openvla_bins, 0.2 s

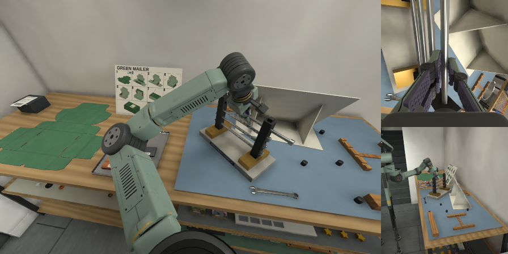R 216 -48 562, 42 35 84, 67 -74 -2, 10. Base. Camera 561, 0 -75 -66

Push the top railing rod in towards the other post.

125 124 133 128 128 128 0 128 128 128
